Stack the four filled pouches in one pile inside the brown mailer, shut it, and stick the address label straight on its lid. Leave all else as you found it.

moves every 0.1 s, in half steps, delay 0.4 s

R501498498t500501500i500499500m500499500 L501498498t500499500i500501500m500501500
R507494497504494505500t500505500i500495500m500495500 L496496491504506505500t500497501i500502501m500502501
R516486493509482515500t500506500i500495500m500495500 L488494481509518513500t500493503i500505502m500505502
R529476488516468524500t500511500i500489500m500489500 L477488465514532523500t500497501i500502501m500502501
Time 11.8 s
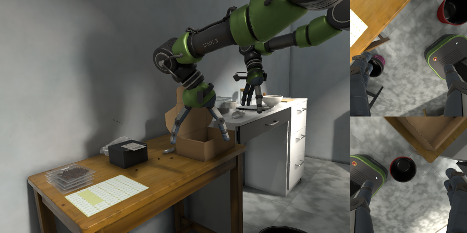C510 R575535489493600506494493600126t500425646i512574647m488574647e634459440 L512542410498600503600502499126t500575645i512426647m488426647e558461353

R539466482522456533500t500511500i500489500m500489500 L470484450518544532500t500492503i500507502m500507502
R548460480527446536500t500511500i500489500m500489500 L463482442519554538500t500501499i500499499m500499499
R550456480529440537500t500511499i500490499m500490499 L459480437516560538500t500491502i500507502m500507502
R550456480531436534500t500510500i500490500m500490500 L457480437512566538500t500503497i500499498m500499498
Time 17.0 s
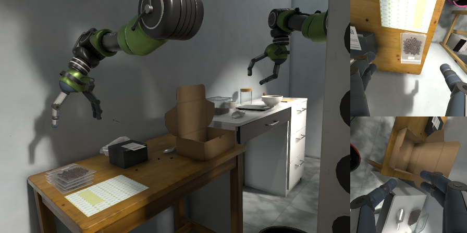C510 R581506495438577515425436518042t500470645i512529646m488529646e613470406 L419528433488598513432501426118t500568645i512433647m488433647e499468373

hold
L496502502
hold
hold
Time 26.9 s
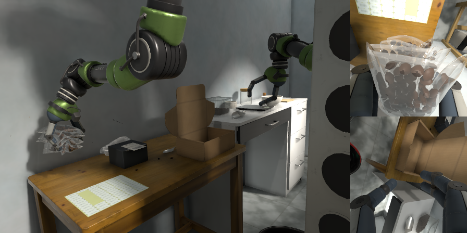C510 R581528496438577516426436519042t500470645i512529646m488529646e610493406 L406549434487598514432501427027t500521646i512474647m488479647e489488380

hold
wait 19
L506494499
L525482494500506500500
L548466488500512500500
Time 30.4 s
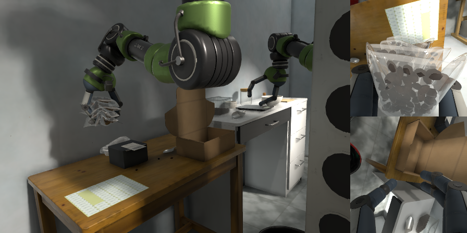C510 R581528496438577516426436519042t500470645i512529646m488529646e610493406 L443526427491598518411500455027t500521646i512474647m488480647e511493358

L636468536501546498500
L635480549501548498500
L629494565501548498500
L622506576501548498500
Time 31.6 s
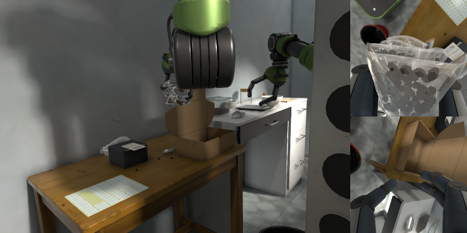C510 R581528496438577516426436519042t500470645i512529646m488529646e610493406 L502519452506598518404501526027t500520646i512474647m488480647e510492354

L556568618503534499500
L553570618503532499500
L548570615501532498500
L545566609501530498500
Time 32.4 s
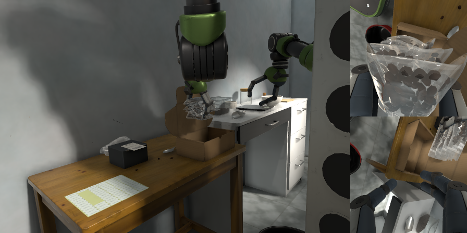C510 R581528496438577516426436519042t500470645i512529646m488529646e610493406 L522540488512598514421501561027t500520646i512474647m488480647e514490383

hold
L500500500500502500500
hold
hold
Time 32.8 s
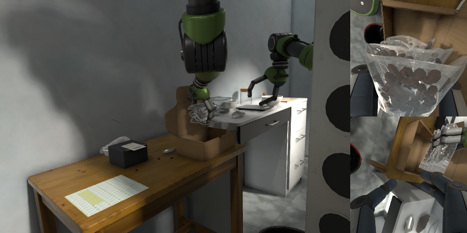C510 R581528496438577516426436519042t500470645i512529646m488529646e610493406 L527547500514598513427501569027t500520646i512474647m488480647e517485395

hold
hold
hold
hold
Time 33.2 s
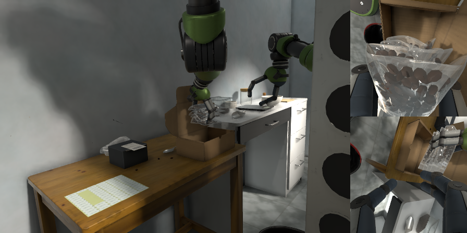C510 R581528496438577516426436519042t500470645i512529646m488529646e610493406 L527547500514598513428501569027t500520646i512474647m488480647e517485396

hold
L498522499
L496548500
L493576503
L492592502
L493594500
L496590500503500499500
L498582499
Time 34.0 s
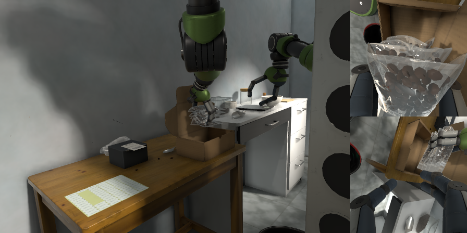C510 R581528496438577516426436519042t500470645i512529646m488529646e610493406 L526550500514598513428501569027t500520646i512474647m488480647e517485396

L499580497
L499570497
L499562497t500499500m500501500
L499540497t500507501i500494501m500493501
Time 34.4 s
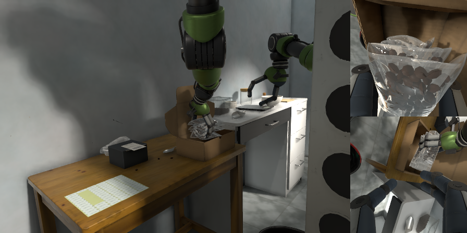C510 R581528496438577516426436519042t500470645i512529646m488529646e610493406 L525565501514598513428501569027t500520646i512474647m488480647e517483400

Lt500522501i500483501m500479501
Lt500530500i500476500m500471500
Lt500527499i500480499m500475499
Lt500515498
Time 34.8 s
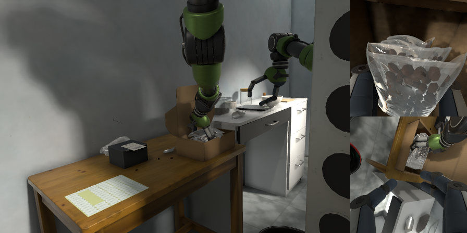C510 R581528496438577516426436519042t500470645i512529646m488529646e610493406 L525578501514598513428501569027t500521646i512474647m488479647e519478409

Lt500505499m500494499
hold
hold
hold
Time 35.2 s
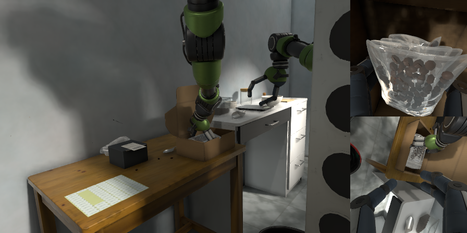C510 R581528496438577516426436519042t500470645i512529646m488529646e610493406 L526580501514598513428501569077t500548647i512453648m488454648e519478410

hold
hold
L498498496
hold
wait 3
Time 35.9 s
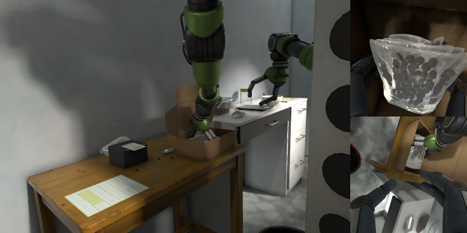C510 R581528496438577516426436519042t500470645i512529646m488529646e610493406 L526580501514598513428501569088t500553645i512448647m488448647e519478410

L501478498
L501456498t500501500i500499500m500499500
L504434498
L507424497t500502500i500498500m500498500
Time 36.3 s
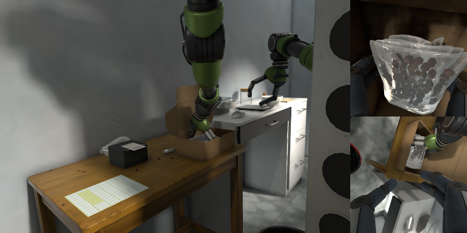C510 R581528496438577516426436519042t500470645i512529646m488529646e610493406 L525580501514598513428501569088t500553645i512448647m488448647e519478409

L507420497
L507420500t500502500i500497500m500498500
L506430499
L504442500
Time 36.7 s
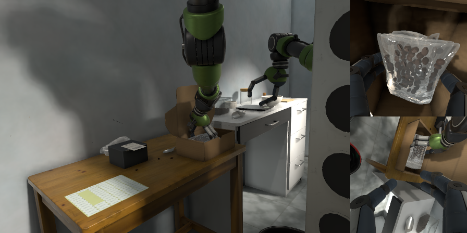C510 R581528496438577516426436519042t500470645i512529646m488529646e610493406 L526573501514598514428501569089t500554645i512448647m488448647e518480405

L504464498
L501480498
hold
L499496497
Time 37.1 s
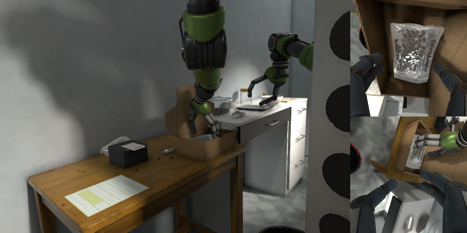C510 R581528496438577516426436519042t500470645i512529646m488529646e610493406 L527561501514598514428501569093t500556646i512445647m488446647e517483399

hold
hold
hold
hold
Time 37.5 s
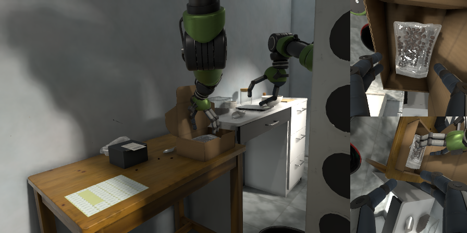C510 R581528496438577516426436519042t500470645i512529646m488529646e610493406 L527558501514598513428501569093t500556646i512445647m488446647e517484398

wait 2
L497490493500490493500t500498500i500502500m500501500
R496496500 L496482488500476486500t500491500i500508500m500508500
R475490506502506501500 L491474480500460477500t500488500i500511500m500511500
R451482514502512504500 L489470476499450471500t500488500i500511500m500511500
R420472526505520508500 L486466473500442467500t500488500i500511500m500511500
R399464533505524510500 L486466473499440464500t500488500i500512500m500511500
R384458538507528511500 L487468468500438462500t500494500i500512500m500511500
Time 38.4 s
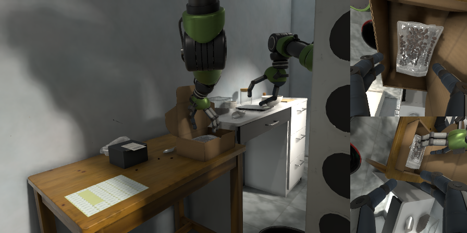C510 R581527496438577516426436520042t500470645i512529646m488529646e610493406 L527556500519597515422505562080t500549646i512451647m488452647e517485397

R376456540507530511500 L488472471500438462500t500496499i500503499m500503499
R373456541507532511500 L489476469500438462500t500497500i500503500m500503500
R373454541507532511500 L488480471499438464500t500496499i500503499m500503499
R373456541506532513500 L489486469499436464500t500492499i500507499m500507499
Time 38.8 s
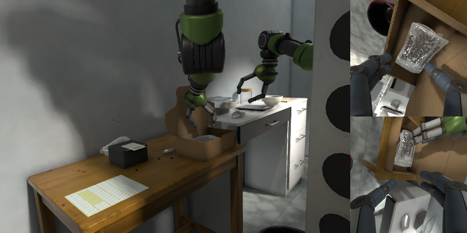C510 R569523501437574524431433526042t500470645i512529646m488529646e610493409 L525551497529593522410520538056t500536646i512463647m488463647e515486393

R373454541506530513500 L489490469499436464500t500498500i500501500m500502500
R377456538507530511500 L489498469500436462500t500501501i500500501
R385458537507528511500 L489502469500438462500
R404466529505524510500 L490508470500438462500
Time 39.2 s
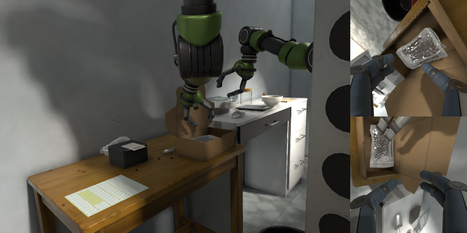C510 R549517508439569538440428534042t500470645i512529646m488529646e606492416 L523547493538586534408539506047t500532645i512468646m488468646e513488387

R427472523505518508500 L491512469500438462500
R454482514 L491516469500438462500
L491520469499438464500
L492522471501440465500
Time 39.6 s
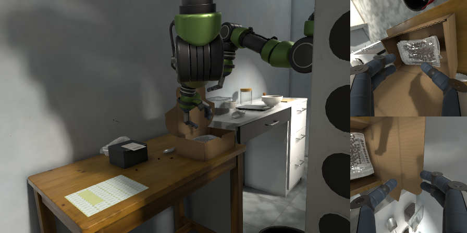C510 R527509515442563551452423541042t500470645i512529646m488529646e597490427 L522547488540577550424559472045t500531646i512469647m488470647e511491378

L493522474500444467500
R501498498 L495520478501452472500
L496516481499462478500
hold
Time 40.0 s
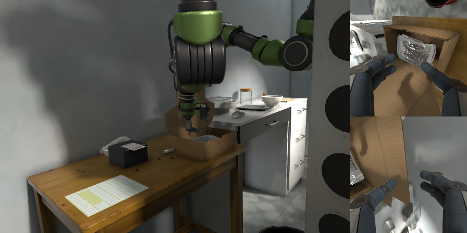C510 R522507517443562555455421542042t500470645i512529646m488529646e594488429 L520550484537570562448570452045t500532646i512469647m488470647e510492373

L498504492500488493500
hold
hold
hold
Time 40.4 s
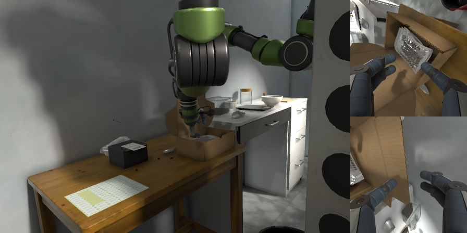C510 R522507517443562555455421542042t500470645i512529646m488529646e594488429 L519553481529565570473576441045t500532646i512469647m488470647e510492367

hold
hold
L503498499
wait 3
L500500500
hold
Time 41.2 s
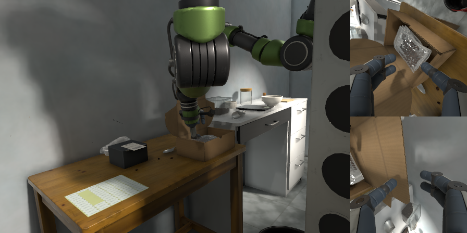C510 R522507517443562555455421542042t500470645i512529646m488529646e594488429 L519553480529564571476577440045t500532646i512469647m488470647e510492365

hold
R493524507504500505500 L500514500
R486548515508502510500 L500526500
R485568517508502510500 L500526500
R489572514508500510500 L501516498
R493558507510500511500 L501506498
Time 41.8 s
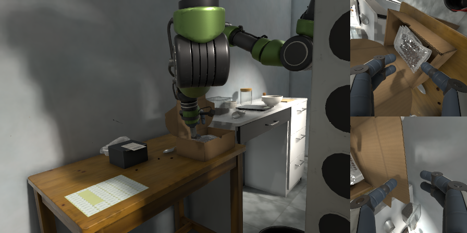C510 R522507517443562555455421542042t500470645i512529646m488529646e594488429 L519553481529564571476577441045t500532646i512469647m488470647e510492366

R498542503515500517500 Lt500502500
R500526500523500524500 Lt500503500
R500518500530500531500t500499500
R498512499534500536500 Lt500505501
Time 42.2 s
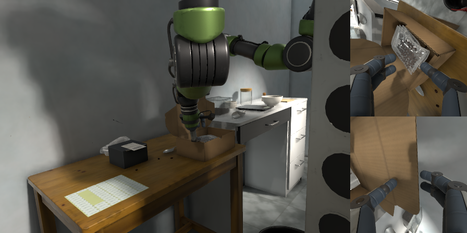C510 R519517520440556557460417539042t500470645i512529646m488529646e595489427 L519556481529564571476577441044t500530645i512469647m488470647e510492366

R497512501536500537500t500498500i500502500m500502500
R497514501538500538500t500497500 Lt500505501
R496516502538500538500t500494500i500504500m500504500 Lt500506501
R495522504537500539500t500491501i500506500m500505500
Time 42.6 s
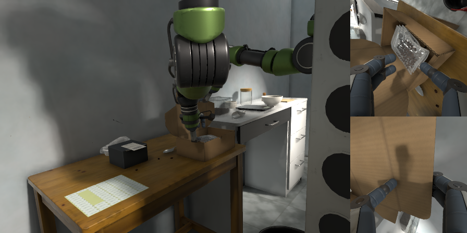C510 R518522521433537564473407526043t500470645i512530647m488530647e601491420 L519557481528564571476577441043t500530645i512469647m488470647e510492367

R495526504533500537500t500490501m500505500 Lt500506501
R500534500529500532500t500484501i500509500m500509500
R505542496525502525500t500487501i500505500m500505500 Lt500507501
R515552488t500483500i500508499m500508499
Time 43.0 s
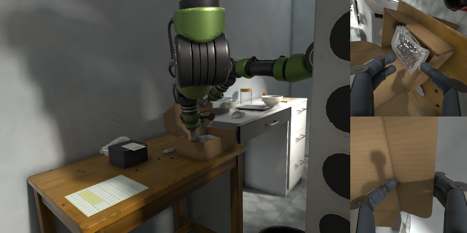C510 R518523522428513568490401509048t500469645i512534647m488534647e605492415 L519556481528564571476577441044t500530645i512469647m488470647e510492367

R522558481506502506500i500504499m500504499
R529556473498500496500i500501499m500501499 Lt500508501
R531550470489500488500t500505500i500495501m500495501
R534538465478498479500t500516500i500489501m500489501
